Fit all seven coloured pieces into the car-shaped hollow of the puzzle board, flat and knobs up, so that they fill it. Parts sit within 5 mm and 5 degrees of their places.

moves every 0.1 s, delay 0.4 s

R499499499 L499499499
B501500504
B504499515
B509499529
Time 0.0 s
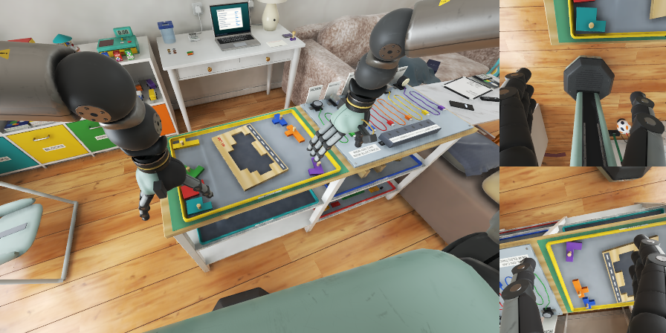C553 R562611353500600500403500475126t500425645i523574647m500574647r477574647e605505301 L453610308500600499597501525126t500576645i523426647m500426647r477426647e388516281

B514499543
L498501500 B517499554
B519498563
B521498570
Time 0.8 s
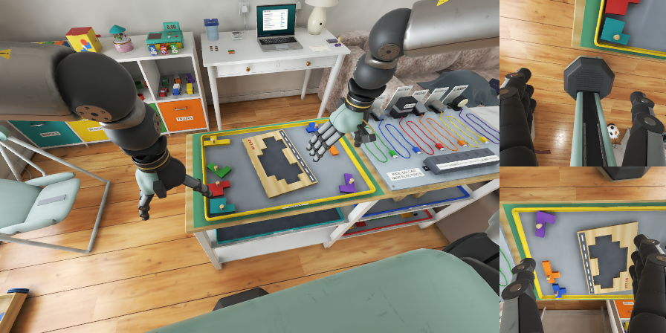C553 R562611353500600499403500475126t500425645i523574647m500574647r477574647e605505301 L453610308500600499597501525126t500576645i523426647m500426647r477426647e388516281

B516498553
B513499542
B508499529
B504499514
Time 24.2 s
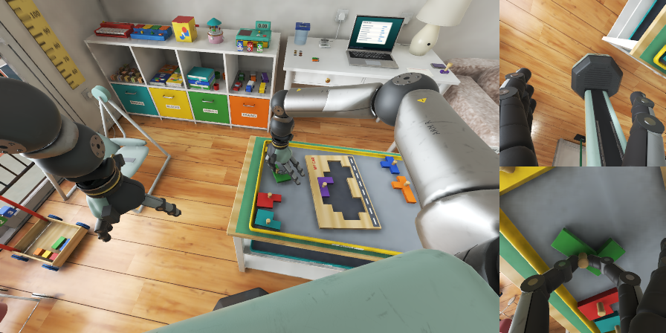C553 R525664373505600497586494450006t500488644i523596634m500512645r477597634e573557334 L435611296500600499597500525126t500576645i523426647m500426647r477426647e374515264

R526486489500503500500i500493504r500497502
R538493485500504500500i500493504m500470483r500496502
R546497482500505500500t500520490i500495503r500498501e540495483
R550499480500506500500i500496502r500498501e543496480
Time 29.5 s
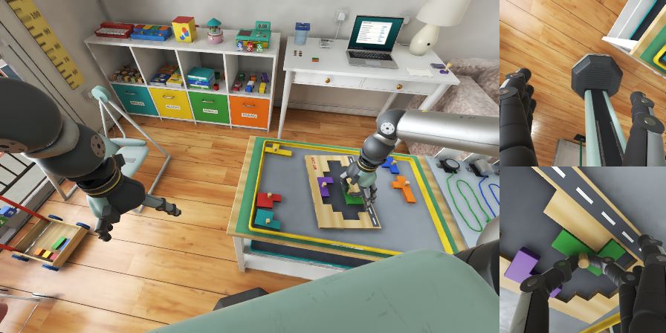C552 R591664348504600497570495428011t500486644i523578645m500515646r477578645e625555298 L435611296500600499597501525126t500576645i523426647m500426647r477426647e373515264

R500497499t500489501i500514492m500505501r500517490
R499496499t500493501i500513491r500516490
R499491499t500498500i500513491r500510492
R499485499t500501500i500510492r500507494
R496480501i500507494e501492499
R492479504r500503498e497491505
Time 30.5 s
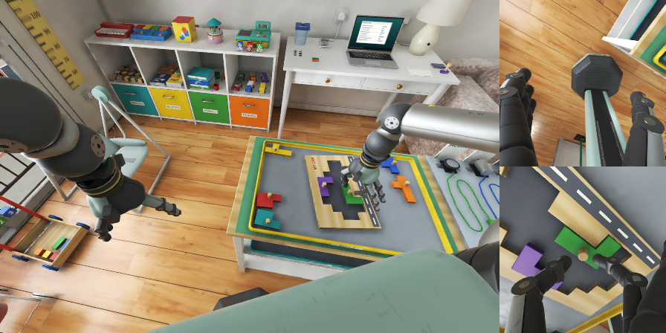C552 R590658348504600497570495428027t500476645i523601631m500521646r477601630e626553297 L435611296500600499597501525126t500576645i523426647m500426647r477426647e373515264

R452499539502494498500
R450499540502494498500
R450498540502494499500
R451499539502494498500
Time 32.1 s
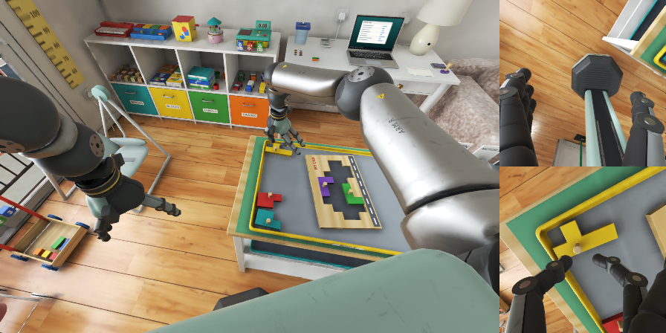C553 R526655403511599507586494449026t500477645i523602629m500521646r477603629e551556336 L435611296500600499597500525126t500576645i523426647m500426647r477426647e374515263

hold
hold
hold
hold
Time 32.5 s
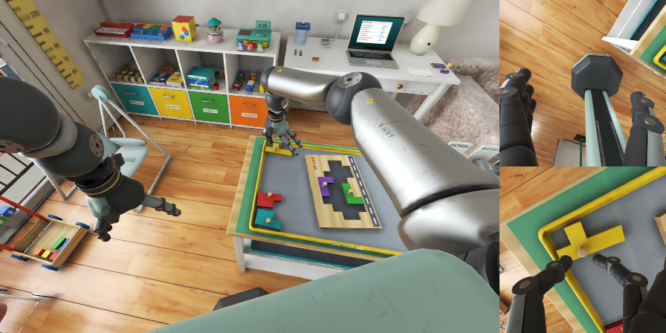C553 R525657403511599508586495450026t500477645i523602629m500521646r477603629e548558336 L435610296500600499597500525126t500576645i523426647m500426647r477426647e374515263

R502499498
R502499497
hold
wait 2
R500504499
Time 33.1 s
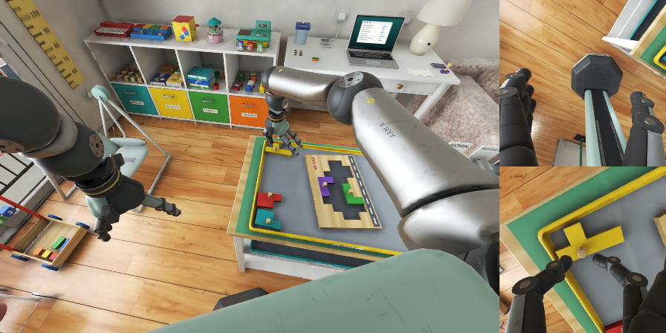C553 R525657404511599508586495450026t500477645i523602629m500521646r477603629e549558336 L435610296500600499597500525126t500576645i523426647m500426647r477426647e374515263

R500509499t500501500m500499500
R501513498t500505500m500496500
R502515499t500508500m500492500
R501513498t500504500m500496500
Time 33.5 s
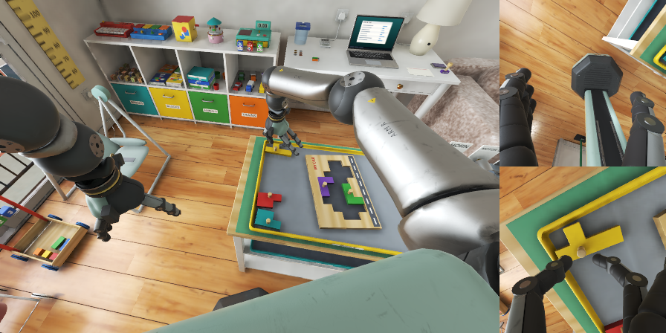C553 R525657403511599508586495450026t500477645i523602629m500521646r477603629e549558336 L435610296500600499597500525126t500576645i523426647m500426647r477426647e374515263

R500507498t500504500m500496500
Rt500504500m500496500
Rt500502500m500499500
Rt500509497i500499502m500486495r500499501
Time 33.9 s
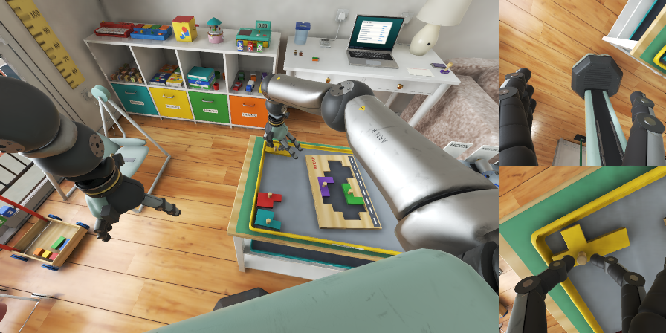C553 R525664404511599508586495450016t500482645i523602629m500515646r477603629e546563335 L435610296500600499597500525126t500576645i523426647m500426647r477426647e374515263

Rt500520490i500497503m500469483r500496503
Rt500529483i500494505m500459471r500493506
R501498498t500526485i500494505m500463474r500493505
R501492498t500525487i500494505m500465477r500494505
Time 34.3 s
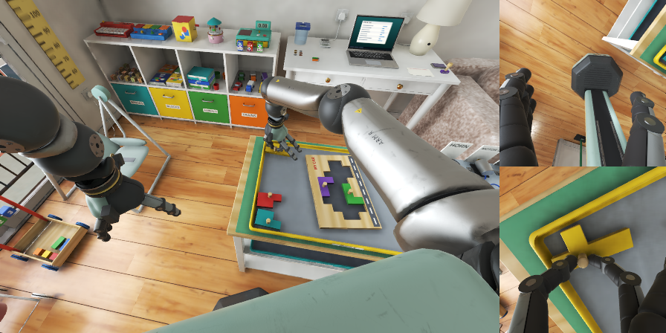C553 R525665404511599508586495450012t500484645i523602629m500514647r477603629e546564335 L435610296500600499597500525126t500576645i523426647m500426647r477426647e374515263

R501484498t500523488i500494505m500466478r500494505
R502476497500502500500i500493505r500493504
R504473496500505500500i500493505r500494504
R510478493500512500500i500494504m500466479r500495503
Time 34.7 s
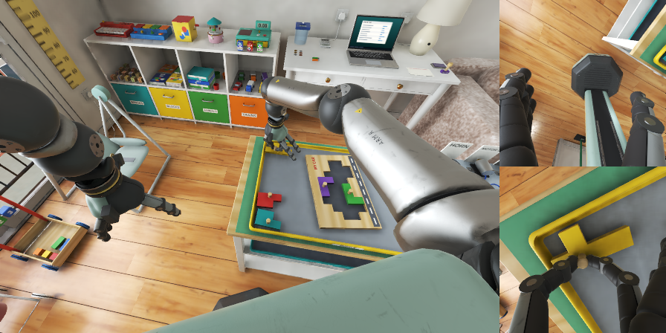C553 R525664404511599508586495450006t500487643i523596634m500511645r477595635e546563335 L435610296500600499597500525126t500576645i523426647m500426647r477426647e374515263

R516486490500520500500i500494503r500493504
R523493488500528500500
R527497486499534500500e515497498
R530499484499537500500i500495502r500497502e516493499
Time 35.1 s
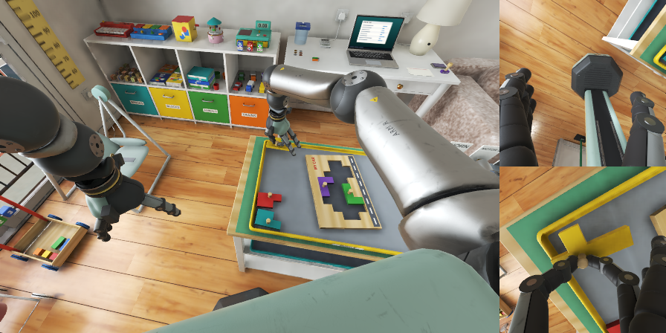C553 R527654403511599507582495442006t500487643i523589640m500511645r477588640e552556336 L435610296500600499597500525126t500576645i523426647m500426647r477426647e374515263

R531498483500538500500i500494503r500497501e521494499
R531499483500539500500e523498496
R531500483499539500500e521500497
R531500483499539500500t500522489i500498501r500498501e521496496
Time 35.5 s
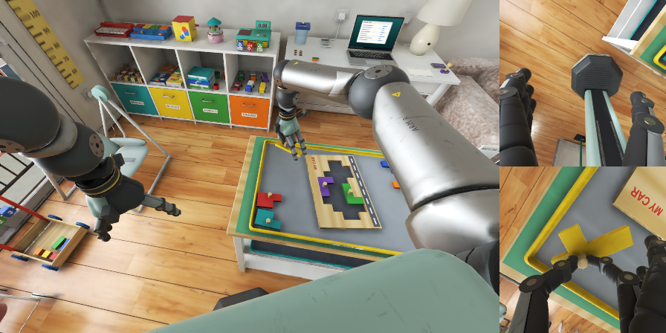C553 R536653398513599502552495415006t500487643i523584642m500511645r477582643e559555336 L435611296500600499597500525126t500576645i523426647m500426647r477426647e374515263

R531497484499539500500e524496494
R531498484499539500500e526500493 Le501500502
R532499483499539500500e526500492
R531498484500538500500e528500491
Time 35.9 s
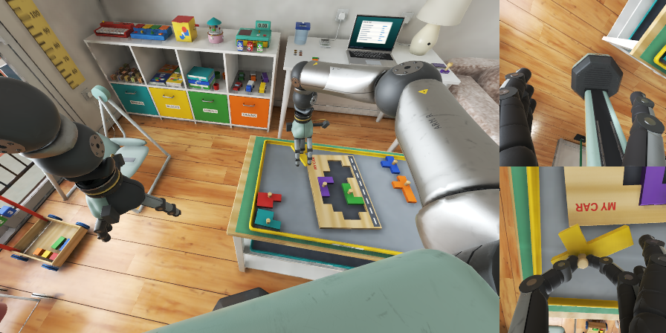C553 R550653391512599494497495400006t500487643i523579645m500511645r477579644e570553334 L435610296500600499597500525126t500576645i523426647m500426647r477426647e374515263

R531501483500538500500m500467480e529501487
R531499483500539500500e530497487
R530498483499539500500
R531498483499540500500
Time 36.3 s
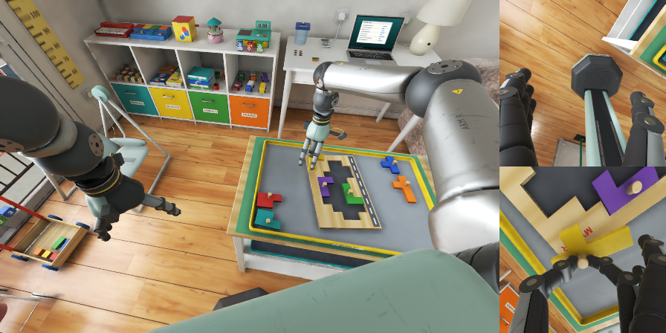C553 R563653385507599488443494418006t500487643i523578645m500511645r477578645e583551331 L435610296500600499597501525126t500576645i523426647m500426647r477426647e374514263

R531499483500539500500
R529499484500536500500
R527499485500533500500
R521501488500527500500
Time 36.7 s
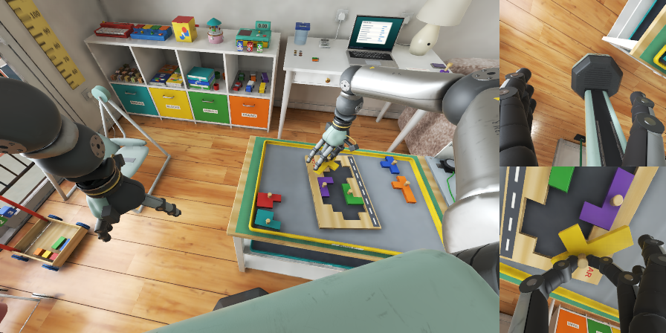C553 R578653377498599486404494471006t500487643i523578645m500511645r477578645e600552322 L435611296500600499597501525126t500576645i523426647m500426647r477426647e373515264

R515503491500520500500
R508507494500511500500
R502511498500505500500
R500511499
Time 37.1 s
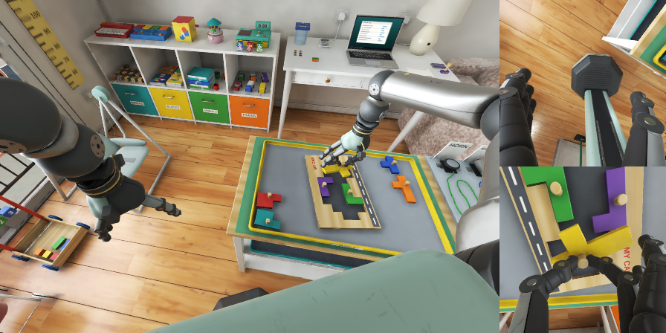C553 R588653372493599489401495515006t500487643i523578645m500511645r477578645e610553315 L435611296500600499597501525126t500576645i523426647m500426647r477426647e373515264

R500508498
R499503499
R499500499
hold
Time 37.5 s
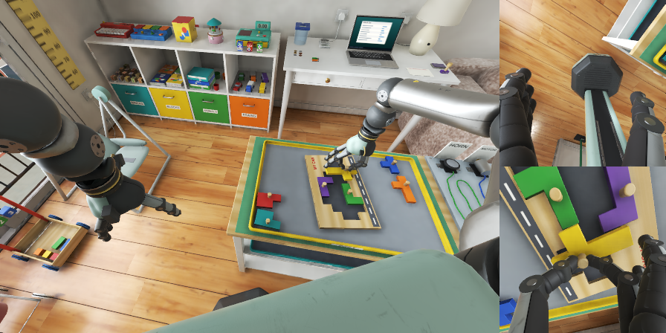C553 R592658370491599490405495531006t500487643i523578645m500511645r477578645e613556312 L435611296500600499597501525126t500576645i523426647m500426647r477426647e373515264

hold
hold
hold
hold
R498498499
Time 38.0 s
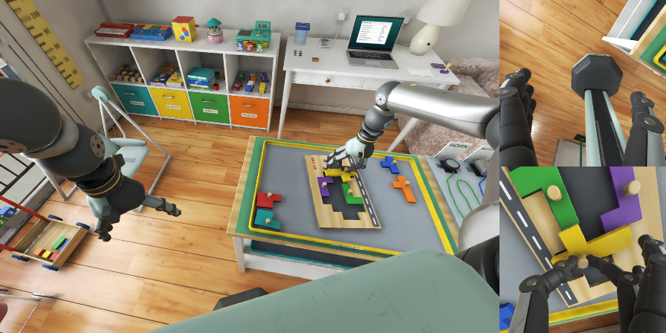C553 R592659370491599490405495530006t500487643i523578645m500511645r477578645e613557312 L435611296500600499597501525126t500576645i523426647m500426647r477426647e373515264

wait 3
R499500499502502499500
R500502499504504498500
R500502499503504498500
R500502499
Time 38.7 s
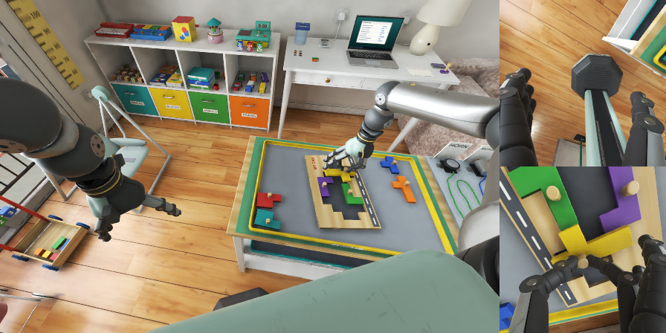C553 R591659370491599490405495530006t500487643i523578645m500511645r477578645e613557312 L435611296500600499597501525126t500576645i523426647m500426647r477426647e373515264

R499503499500500500500
R499505499
R499504499
R500504499
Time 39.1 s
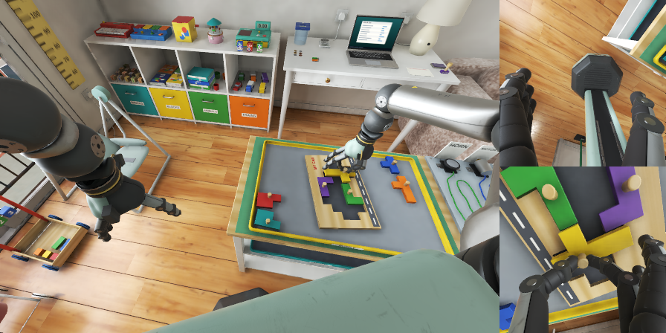C553 R591660371493600494406495534006t500487643i523578645m500511645r477578645e615557310 L435611296500600499597501525126t500576645i523426647m500426647r477426647e373515264

R500503499
R500502498
hold
R500500499
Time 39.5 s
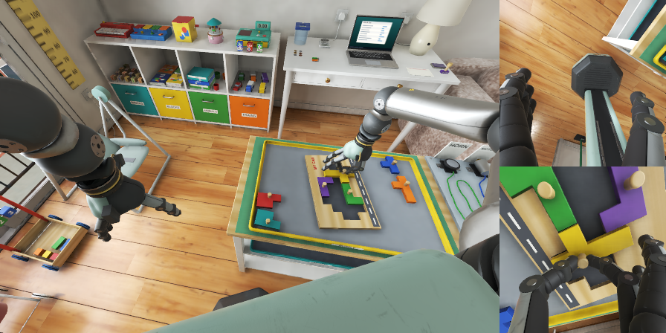C553 R591662371493600493406495534006t500487643i523578645m500511645r477578645e614558311 L435611296500600499597501525126t500576645i523426647m500426647r477426647e373515264

hold
hold
Rt500517492m500474486
R499499499t500506498m500491497
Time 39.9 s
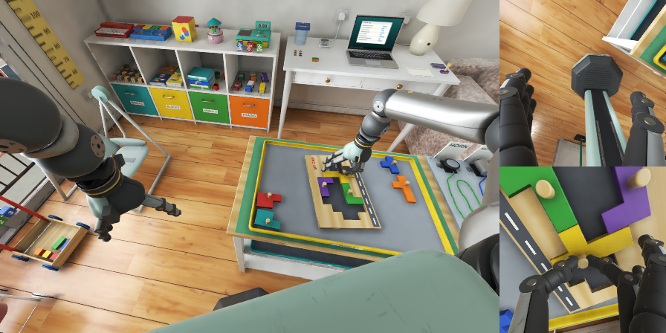C553 R591664370493600493406495534006t500487643i523578645m500511645r477578645e614559311 L435611296500600499597501525126t500576645i523426647m500426647r477426647e373515264

Rt500499500m500500501
Rm500501500
hold
Rt500499500m500500499
Rt500497500m500502499
R499498499t500493500i500508496m500507499r500508496
R500497499t500491501i500515491m500508500r500514492
R500496499t500491501i500516490m500506501r500517489e498495502
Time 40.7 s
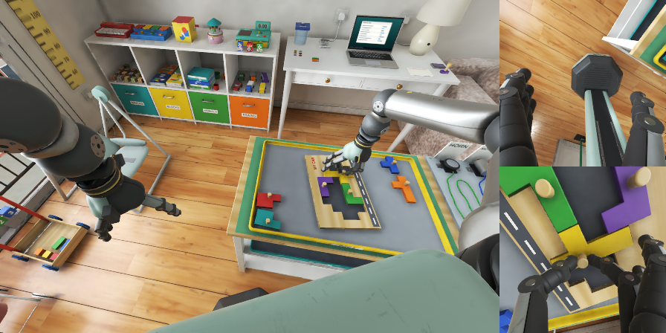C553 R591664371493600493406495534011t500485644i523578645m500513646r477578645e614559311 L435611296500600499597501525126t500576645i523426647m500426647r477426647e373515264

R499491498t500496501i500515490r500516489
R499485498t500500501i500512492r500512491
R503481498500498500500i500508494
R508479497500495500500i500505496r500504496
R518484494501489500500r500503498
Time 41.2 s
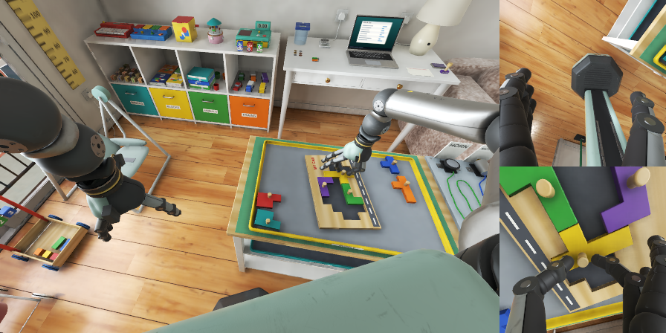C553 R592663371493600493406495534026t500477644i523591637m500520646r477591638e614557311 L435611296500600499597501525126t500576645i523426647m500426647r477426647e373515264

R530491492501483501500
R545497489502475501500
R555498487502469501500
R560499485503466501500
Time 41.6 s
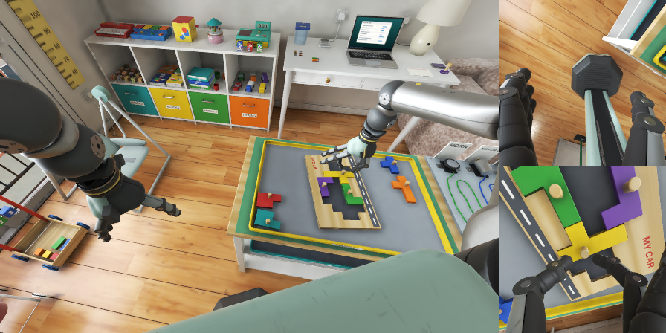C553 R593657370493600493405495531026t500477645i523601630m500521646r477601631e616555309 L435611296500600499597501525126t500576645i523426647m500426647r477426647e373515264

R561499485503465501500
R560499485503466500500
R557499486504467499500
R549499488504472499500
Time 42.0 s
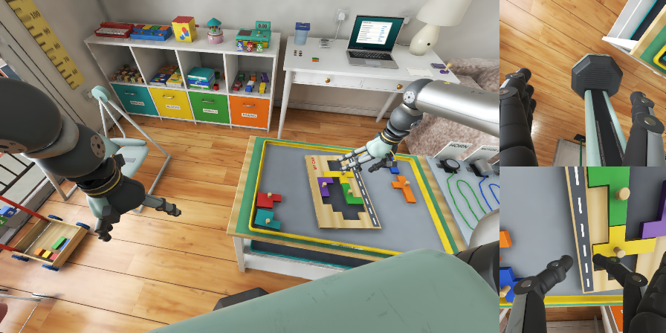C553 R615654366493600493401493490026t500478645i523603629m500521646r477603629e623553301 L435611296500600499597501525126t500576645i523426647m500426647r477426647e373515264

R538500490502478500500
R524503494501485499500
R511506497501492499500
R503506497
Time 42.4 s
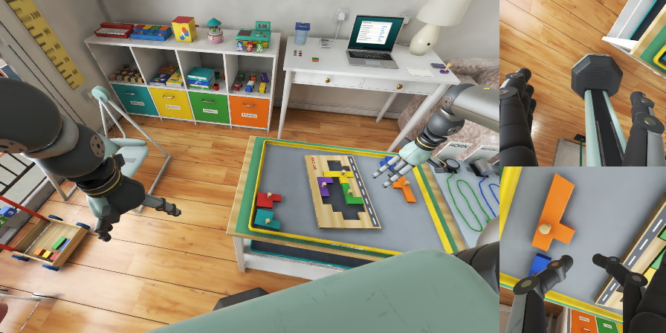C553 R637655361495600495415493448026t500478645i523603629m500521646r477603629e625553298 L435611296500600499597501525126t500576645i523426647m500426647r477426647e373515264

R501505498
hold
hold
hold
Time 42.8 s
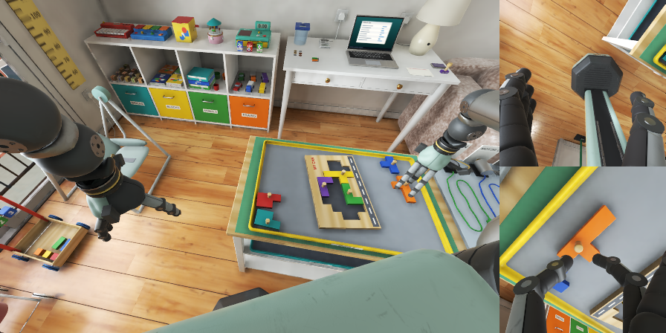C553 R649657358496600496429494429025t500478645i523603629m500521646r477603629e625555298 L435611296500600499597501525126t500576645i523426647m500426647r477426647e373515264

R500503499
R501508500t500502500m500499500
R501512500t500505500m500496500
R500513500t500505500
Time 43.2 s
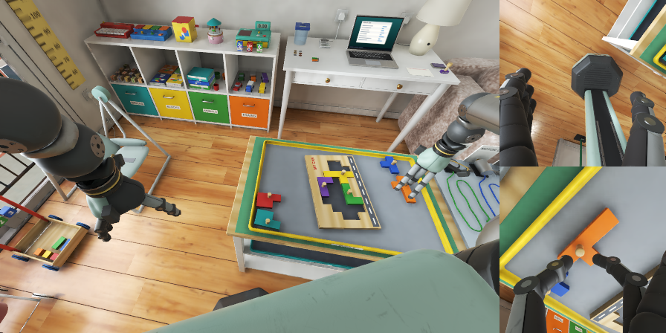C553 R650658358496600496429494429025t500478645i523603629m500521646r477603629e624555299 L435611296500600499597501525126t500576645i523426647m500426647r477426647e373515264

R499511499t500505500m500496500
R499506498t500505500m500496500
R499502499t500505500m500496500
Rm500496500
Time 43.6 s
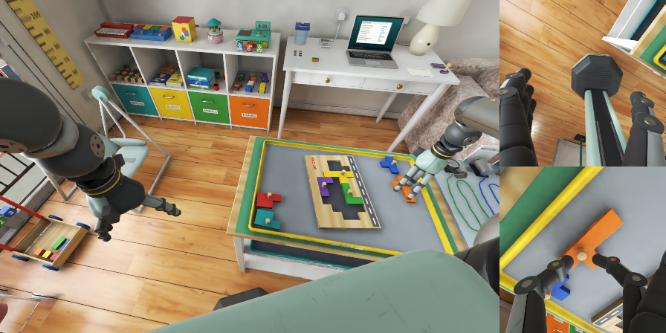C553 R650662359496600496429494429023t500479645i523603629m500520646r477603629e623557300 L435611296500600499597501525126t500576645i523426647m500426647r477426647e373515264

Rt500504499m500495499
Rt500513494i500497502m500481491r500497502
Rt500521489i500494505m500470483r500494505
R499497498i500494505r500494505
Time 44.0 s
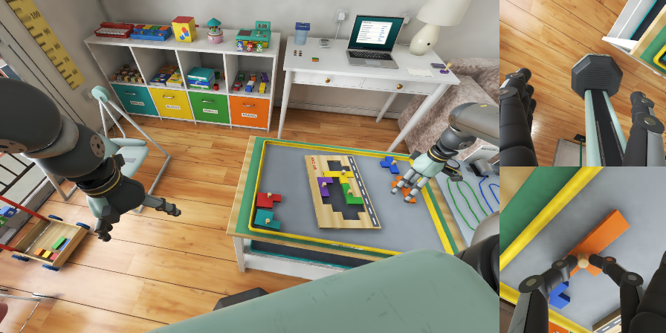C553 R650665359496600496429494430012t500485645i523603629m500515646r477603629e622559301 L435611296500600499597501525126t500576645i523426647m500426647r477426647e373515264

R499491498t500519491i500494505m500473486r500494505
R499484499t500519491i500494505m500472485r500494505
R496477499i500493505m500471484r500493505
R491473498i500493505r500493505
